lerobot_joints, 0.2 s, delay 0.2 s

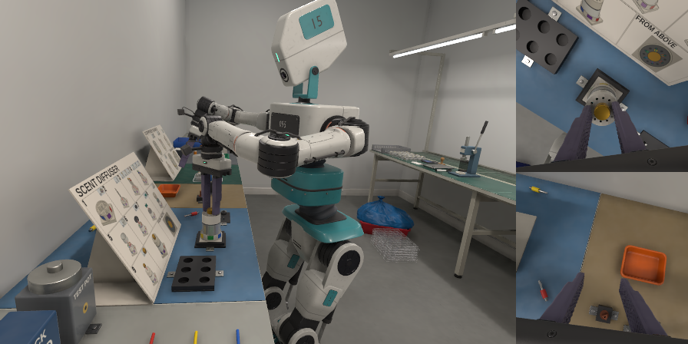R joints 93 74 -80 127 -102 90 64, 438 -329 179, 37 -8 -93, -21 -98 0, 60. L joints 85 23 -81 103 -93 98 106, 414 58 111, 0 1 -100, 44 -90 -1, 35. Torso joints 353. Base. Camera 641 918 449, -39 -89 -24, -92 39 5
{"right_j1.pos": 92.6, "right_j2.pos": 74.4, "right_j3.pos": -79.8, "right_j4.pos": 127.3, "right_j5.pos": -101.8, "right_j6.pos": 90.1, "right_j7.pos": 64.3, "right_grip.pos": 47, "left_j1.pos": 84.5, "left_j2.pos": 23.2, "left_j3.pos": -81.5, "left_j4.pos": 103.4, "left_j5.pos": -93.3, "left_j6.pos": 97.8, "left_j7.pos": 105.7, "left_grip.pos": 27, "t1.pos": 353.1, "forward.pos": 0.0, "left.pos": 0.0, "turn_left.pos": 0.0}

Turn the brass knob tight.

{"right_j1.pos": 92.6, "right_j2.pos": 74.4, "right_j3.pos": -79.8, "right_j4.pos": 127.3, "right_j5.pos": -101.7, "right_j6.pos": 90.2, "right_j7.pos": 64.3, "right_grip.pos": 47, "left_j1.pos": 84.9, "left_j2.pos": 23.6, "left_j3.pos": -82.0, "left_j4.pos": 103.6, "left_j5.pos": -92.8, "left_j6.pos": 97.0, "left_j7.pos": 143.7, "left_grip.pos": 27, "t1.pos": 352.8, "forward.pos": -0.1, "left.pos": 0.0, "turn_left.pos": 0.0}
